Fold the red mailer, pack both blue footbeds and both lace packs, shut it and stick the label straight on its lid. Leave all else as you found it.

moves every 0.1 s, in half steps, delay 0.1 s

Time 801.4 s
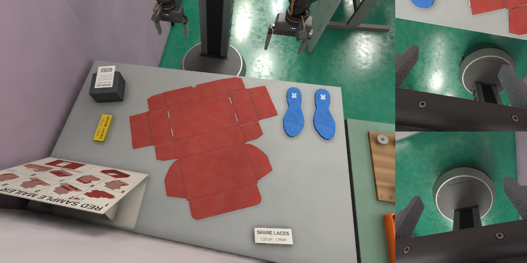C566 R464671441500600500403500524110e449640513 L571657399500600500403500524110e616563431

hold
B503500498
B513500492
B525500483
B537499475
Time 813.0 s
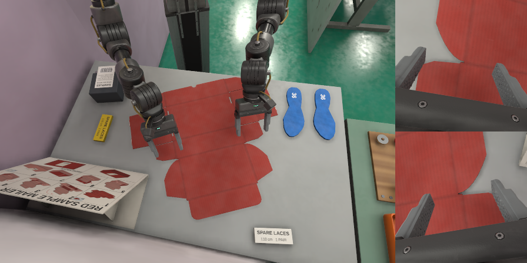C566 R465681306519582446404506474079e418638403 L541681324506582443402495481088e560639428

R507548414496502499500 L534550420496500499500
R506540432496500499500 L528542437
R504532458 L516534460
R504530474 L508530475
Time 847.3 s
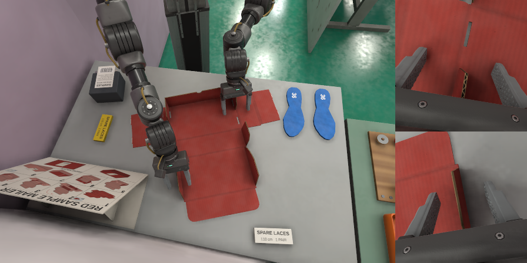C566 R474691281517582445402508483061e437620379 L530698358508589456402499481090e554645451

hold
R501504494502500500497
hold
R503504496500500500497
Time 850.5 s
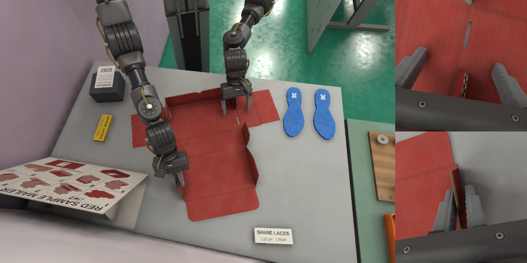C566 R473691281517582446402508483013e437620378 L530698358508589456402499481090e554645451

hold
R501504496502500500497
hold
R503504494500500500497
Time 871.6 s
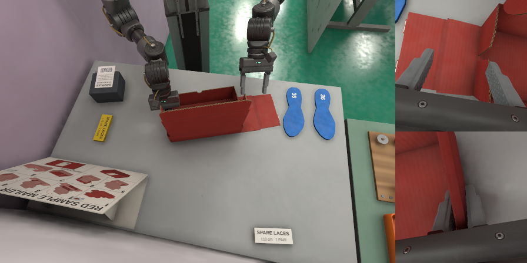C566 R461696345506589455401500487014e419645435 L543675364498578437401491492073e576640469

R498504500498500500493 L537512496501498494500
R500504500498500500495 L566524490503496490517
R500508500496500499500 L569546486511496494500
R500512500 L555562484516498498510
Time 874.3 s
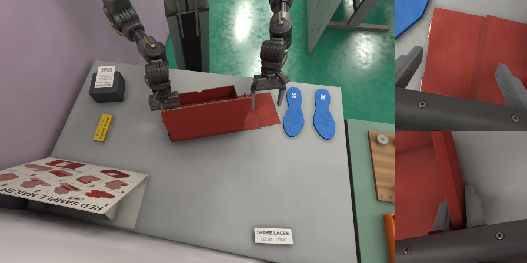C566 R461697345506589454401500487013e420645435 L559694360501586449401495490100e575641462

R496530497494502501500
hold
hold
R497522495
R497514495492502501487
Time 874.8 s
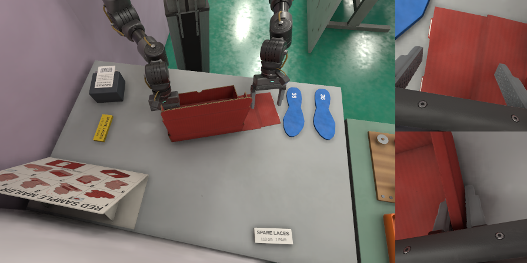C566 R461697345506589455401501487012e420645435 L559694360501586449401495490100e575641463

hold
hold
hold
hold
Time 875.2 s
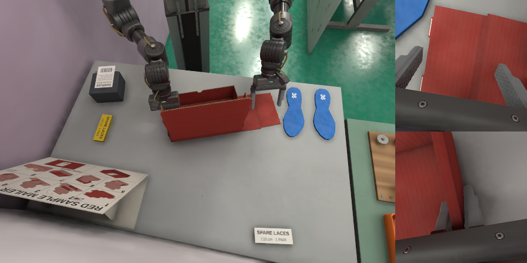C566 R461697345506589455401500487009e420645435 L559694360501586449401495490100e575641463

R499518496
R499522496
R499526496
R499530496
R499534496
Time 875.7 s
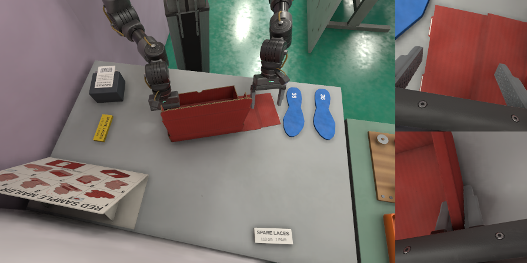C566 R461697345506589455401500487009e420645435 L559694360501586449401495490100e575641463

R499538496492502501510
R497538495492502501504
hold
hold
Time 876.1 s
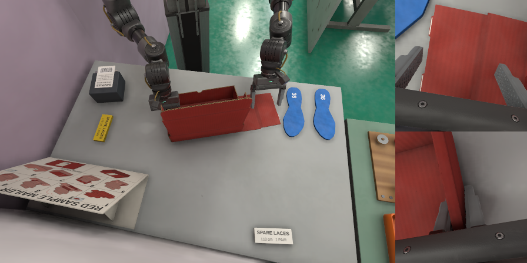C566 R461697345506589455401500487018e420645435 L559694360501586449401495490100e575641463

R497534495
hold
R497534495
hold
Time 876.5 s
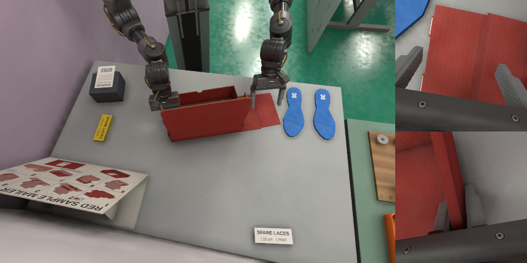C566 R461697345506589456401500487013e420645435 L559694360501586449401495490100e575641463

hold
hold
hold
L501512496502500498500
R497534495492500501500 L501522496
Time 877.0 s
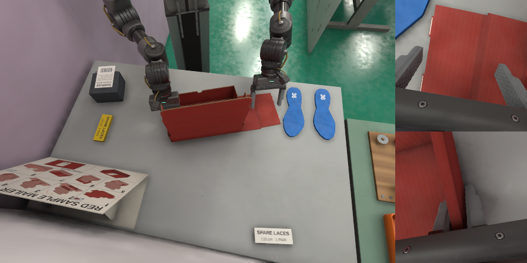C566 R461697345506589456401500487013e420645435 L559694360501586449401496490100e575641463

L501524496
L501520496502498500500
L501516496
L497510495
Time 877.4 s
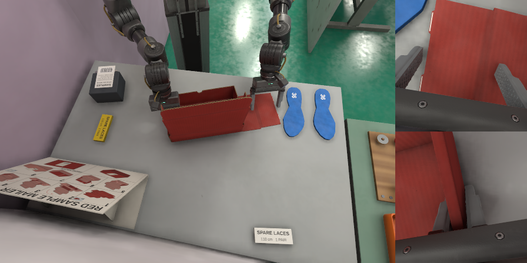C566 R461697346507590456401501487013e420645435 L559698361502587450401496489100e575641462

L495506495
L491504495
L489502494
L491502495
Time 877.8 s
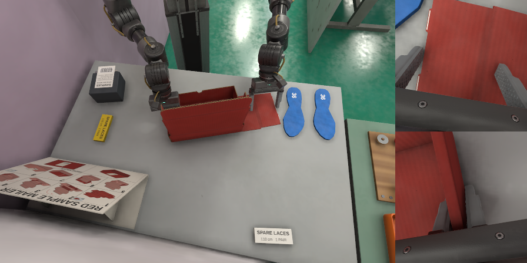C566 R461697346507590456401501487013e420645435 L558698360502587450401496489100e575641462

L491496495
L491488495
L489480494
L487474494
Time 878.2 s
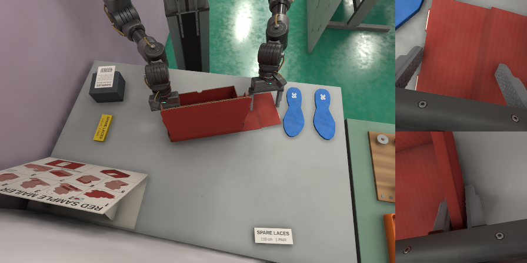C566 R461697346507590456401501487013e420645435 L558697360503587450401497488101e575641462

L481466493
L475460492
L465458491
L463462490
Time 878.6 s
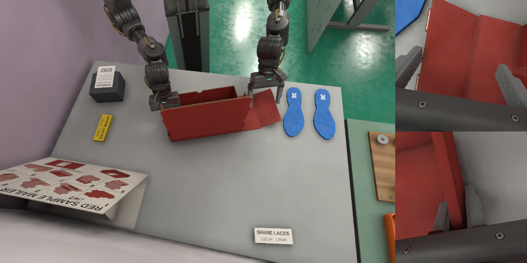C566 R461697346507590456401501487013e420645435 L556689360503587450401497488101e573642462

L485480492
L515504496
L531530499
L530548501
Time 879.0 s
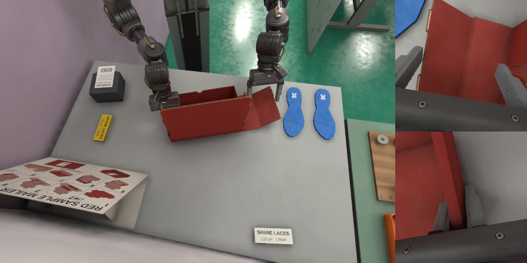C566 R461697346507590456401501487013e420645435 L555685360503587450401497489100e570642461

L524558500
L514558498
L497538495
L483512493500500500490
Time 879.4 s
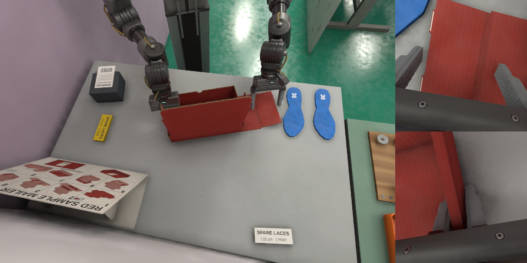C566 R461697346506590456401501487013e420645435 L559697360502587450401496489100e573642462

L481484493
L487468494500500498468
L479466493498502500500
L467476493494504501466
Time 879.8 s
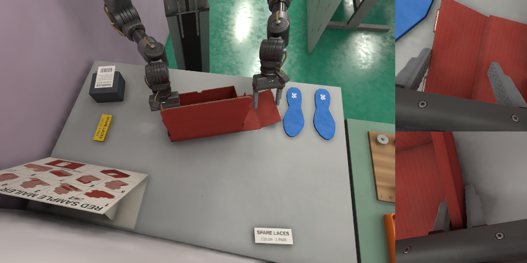C566 R461697346506590456401501487013e420645435 L560692360505586450401498487072e573641462

L459486490490504502500
R495534495 L459494490488504502464
R495534495 L469498491486502502500
R497534495 L478506497488502500469e517494511
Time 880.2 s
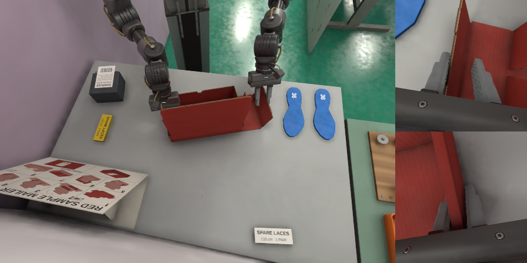C566 R461697346507590456401501487013e420645435 L554687359505582443401498489024e576641463

L486510500492502501500
hold
hold
L492498497
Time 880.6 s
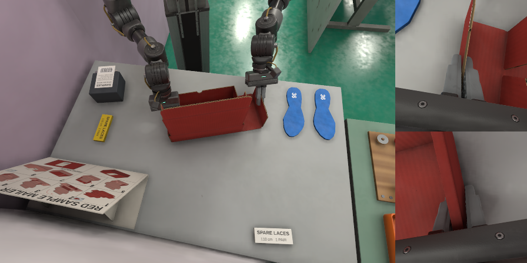C566 R461697346506590456401501487013e420645435 L552688359505579439401497488003e578640464

L486472496496504499500
L477442494492504499500
L455422489488504498500
L432420484484506500500
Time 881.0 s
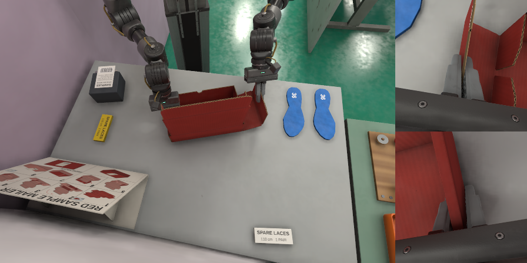C566 R461697346507590456401501487013e420645435 L550680359506578438401498487003e578640463

L410436482484506500500
L405460484486506500500
L429482489
L462496494
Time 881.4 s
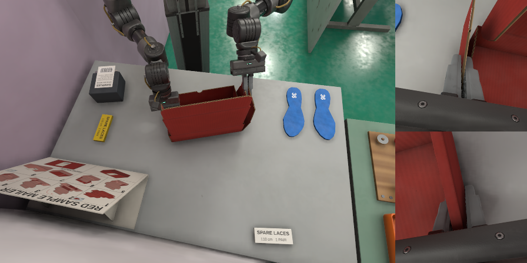C566 R461697346507590456401501487013e420645435 L535668357507573433401498487003e570642451

L488502498496506501500
hold
L494502499
hold
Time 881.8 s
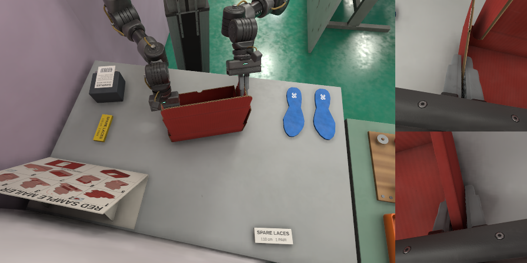C566 R461697346506590456401501487013e420645435 L533668356507573432401497487003e566643450

L499502494500500500500
hold
hold
hold
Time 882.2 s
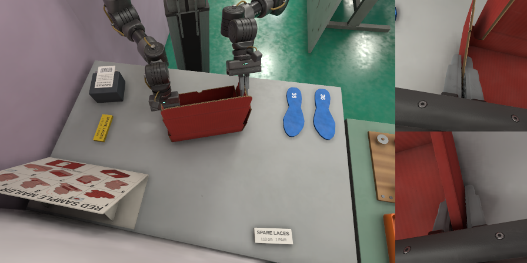C566 R461697346507590456401501487013e420645435 L534668356507573432401497486003e565643449

hold
L499502494500500500500
hold
hold
hold
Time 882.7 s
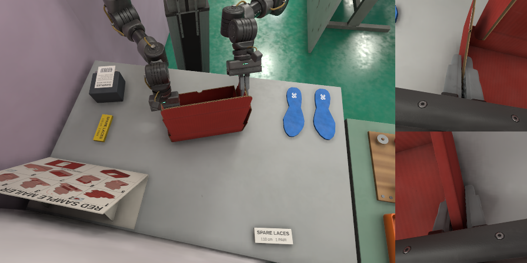C566 R461697346507590456401501487013e420645435 L534668357508573432401498486003e565643449

L497502493500500500511
hold
hold
hold
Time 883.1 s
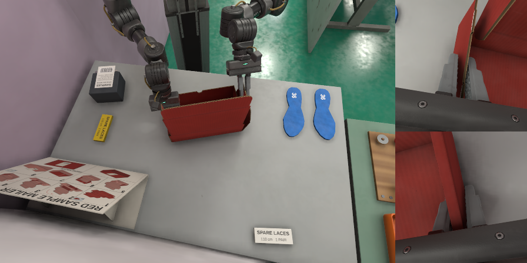C566 R461697346507590456401501487013e420645435 L534668356508573432401498486014e565643449

L505500495500502502500
L530486501494506499500e566486516
L565470510492504497496e589480524
L591468514497496495500e587478525
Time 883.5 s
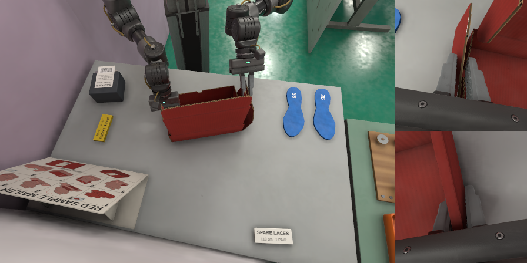C566 R461697346507590456401501487013e421645435 L538666357507571430401498488014e570642450

L605480512501488496486e580474530
L608502508503482496500e576470532
L606524506504476499500
L575548499505478505500
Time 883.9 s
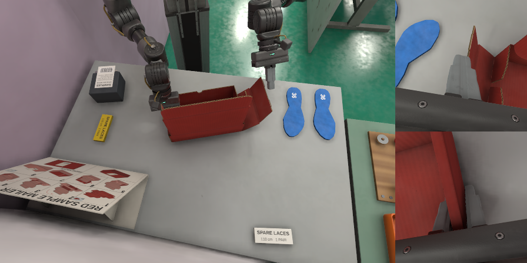C566 R461697346507590456401501487013e420645435 L559663360515571431402501479000e587636456

L537568494506482513500
L509576491505486521530
L482556487499482534500
L458534485491474547540
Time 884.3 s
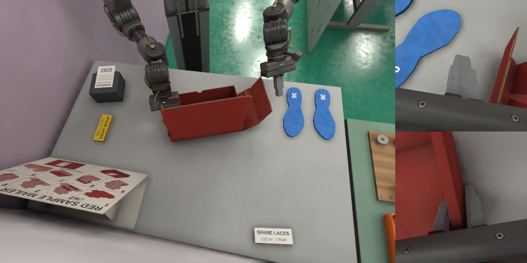C566 R461697346507590456401501487013e420645435 L567676360516575436406491466002e591635463

L438522493486466552540
L429524501486464551540
L420524506490468541540
L419518504494474529524
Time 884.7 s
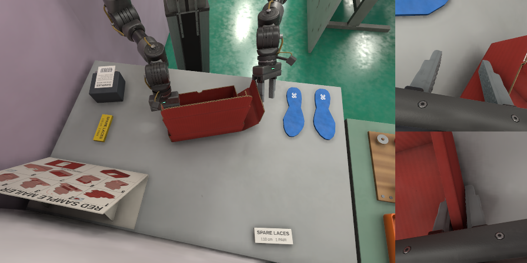C566 R461697346507590456401501487013e420645435 L552681360505572431429454447067e572641472

L418504494498488512500
L414494483503504496482e434516468
L411494474507522481500e450512446
L414496469509534469476e460510431
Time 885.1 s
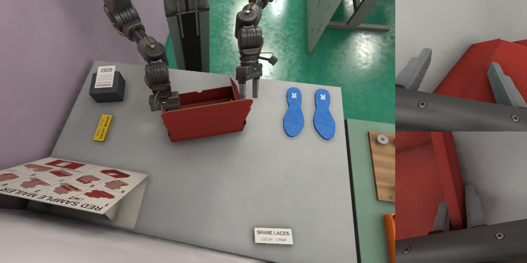C566 R461697346507590456401501487013e420645435 L539680359505571430433451445077e561644470

L433504474510542461500e481504436
L467512479510544459481e510500447
L487518490510544459500e528496462
L494524499510542463494e533496471
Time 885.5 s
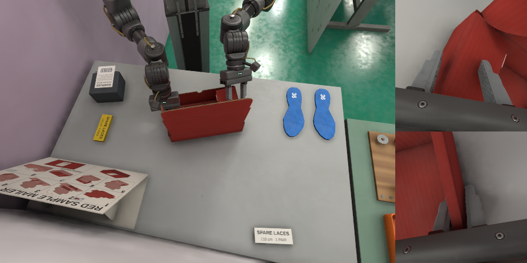C566 R461697346507590456401501487013e420645435 L527680355504574433410474465050e557645458

L496530501513536466500e525494469
L500530500515528466481
L503528496515516478500
L503532494515506492490
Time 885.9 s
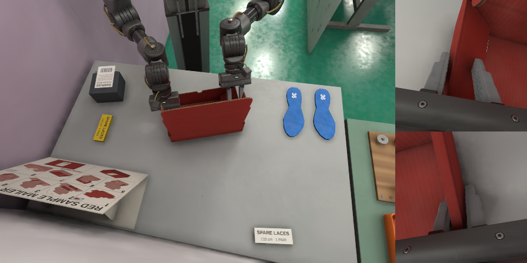C566 R461697346506590456401501487013e420645435 L528685356509578438401500486027e562643450

L505534493518502501490
L507532493518502503485
L509534493516502502500
L507536493516502502500
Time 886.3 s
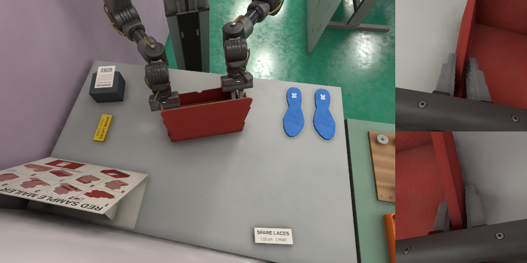C566 R461697346507590456401501487013e421645435 L530688356508583445401500486013e561643450

L505534493514500500500
L503522494508500499500
L503514494504500499497
hold
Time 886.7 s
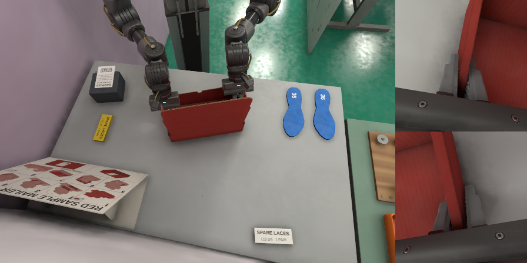C566 R461697346507590456401501487013e421645435 L530691356507586450401500486009e559644450

hold
hold
hold
R497522495490502500507 L501518494504502501500
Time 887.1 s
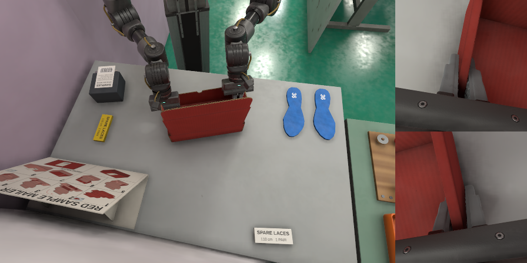C566 R461697346506590456401501487013e421645435 L530691356507586450401500486009e559644450

R499508494490502500513 L501524492506502501500
R501496494 L503530492506500501500
R503488494 L503530492506500501500
R503490496 L503526492
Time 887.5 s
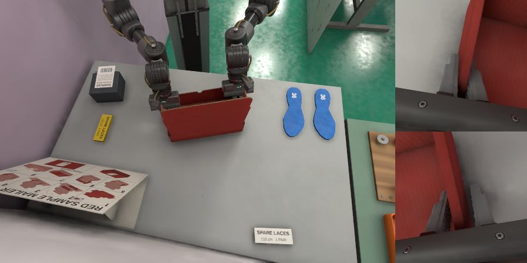C566 R461696345506589455401500487026e420645435 L530693355507587452401500486009e558644450

R500486498494500499518 L501524494504502501500
R499456504493492495500 L501526494
R496418512487486490511 L501528494
R485404516484486487500 L501528496
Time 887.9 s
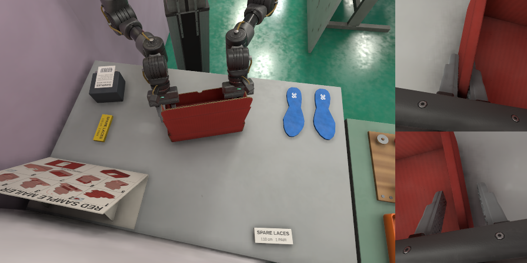C566 R461689346510586450401502484050e417645436 L531695355507588453401500486009e556644450

R474412514485490490530 L501528496502502500495
R453444501488496498500 L500528498
R437476486493502505540 L500530498502502500510
R427492477495506507531 L500532498
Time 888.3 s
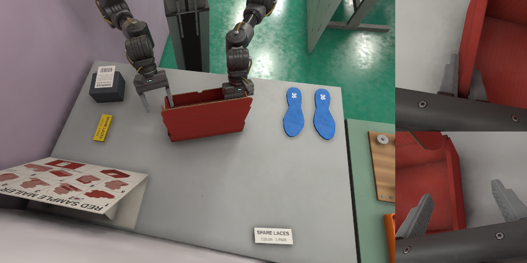C566 R454673349516580443403504478086e410644445 L531695355507588453401500486009e555644450

R429496477497508508500 L500534498502502500504
R454498485 L503528496
R481500491 L503528494
hold
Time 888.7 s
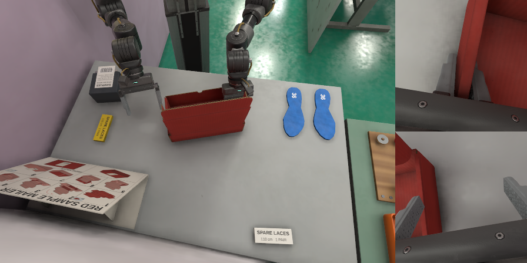C566 R442672346511580441402500482110e406644447 L530697355505589455401499487013e554644450

hold
hold
hold
hold
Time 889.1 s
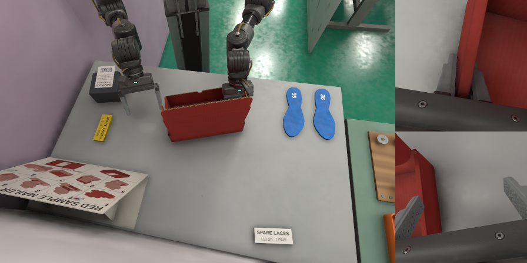C566 R442672346511580441402500482110e407644448 L530697355505589455401499487013e554644451

L505520495
L505512495496498497493
L505512495496498497493
L505512495494498497493
L503512494494500497495
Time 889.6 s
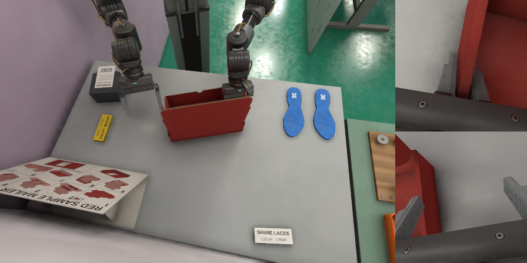C566 R442672346511580441402500482110e407644447 L530697355505590456401499487009e554644450

L503514494494500497495
L503516494
L503520494
L503524494
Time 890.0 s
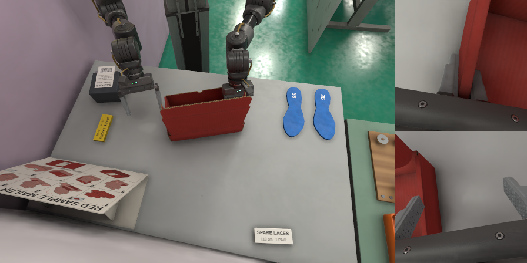C566 R442672346511580441402500482110e407644447 L530697355506590456401500487009e554644450

L503528494
L503532494
L503536494494500499510
L503536494494500499504
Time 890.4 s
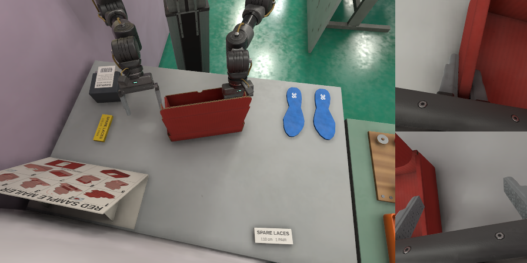C566 R442672346511580441402500482110e407644448 L530697355506590456401500487009e554644449

hold
hold
hold
hold
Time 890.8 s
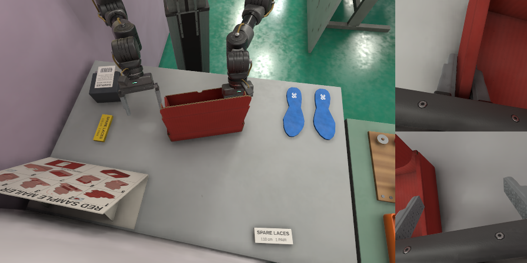C566 R442672346511580441402500482110e407644448 L530697355505590456401500487013e553644450

hold
hold
L505520495492498497507
L505508497492498497513
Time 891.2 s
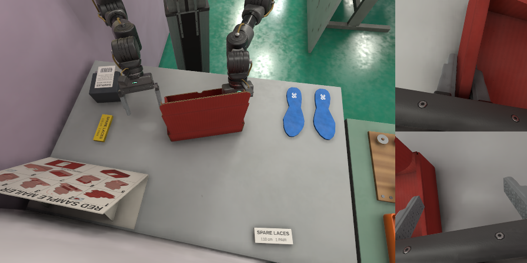C566 R442672346511580441402500482110e407644448 L530697355505590457401500487013e553644450

L505496497
L503486496
L500486498494500499500
L500486500496500499518
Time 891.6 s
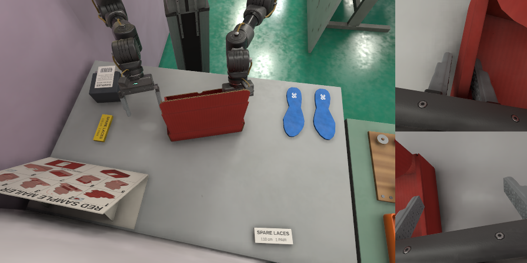C566 R442672345511580441402500482110e406644447 L530695354506589455401500487026e555644450

L499456508491506505500
L500418514486510510500
L508400526484512510500
L523406532487510506500
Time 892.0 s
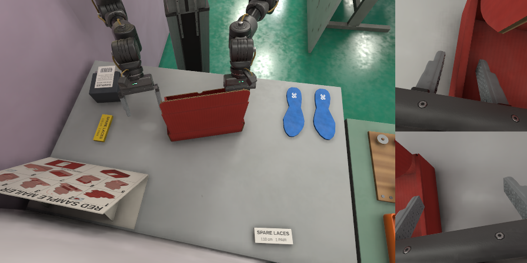C566 R442672345511580441402500482110e406644447 L530684357500586449400495491044e558644454

L553432538497508495500
L583462539508506485509
L603484530515504478500
L611496517516502476518
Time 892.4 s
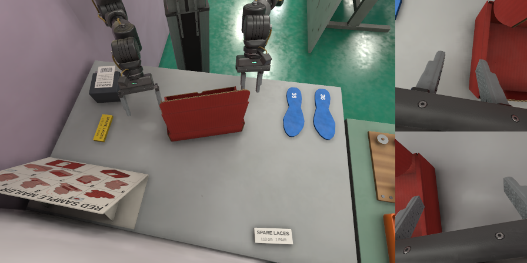C566 R442672346511580441402500482110e407644447 L543671364502586449400500497049e567643461

L615502505516502474500
L613506501518502474510
L612508497518502474500
L612512495522502477506
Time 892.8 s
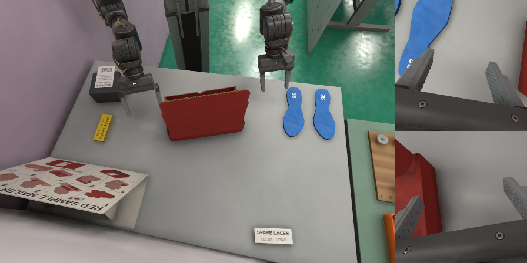C566 R442672346511580441402500482110e407644447 L566672366517590459402518500072e575641460

L602528495532506491500
L591548498544508507500
L567572500551510526500
L545586499551510538500
